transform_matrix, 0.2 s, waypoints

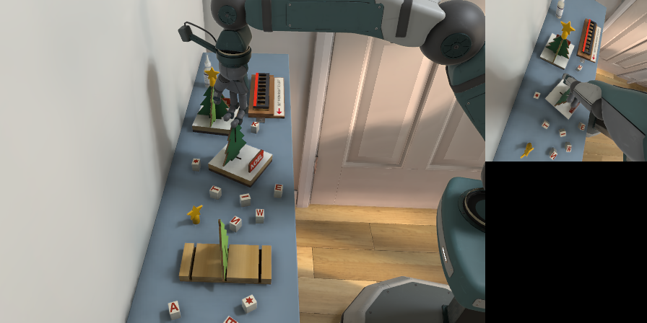R 644 39 153, 18 58 -80, -23 -77 -60, 0, tips 64 96 79, 23 82 106, 5 87 114. Base. Camera 428 679 660, 19 -71 -67, -97 -25 -1
matrix: 0.958 -0.226 0.176 0.644 -0.286 -0.765 0.577 0.039 0.005 -0.603 -0.798 0.153; gripper: 0.000; thumb: 0.064 0.096 0.079; index: 0.023 0.082 0.106; middle: 0.005 0.087 0.114
base: 0.000 0.000 0.000

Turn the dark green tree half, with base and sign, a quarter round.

thumb: 0.065 0.096 0.079; index: 0.023 0.080 0.105; middle: 0.005 0.084 0.111
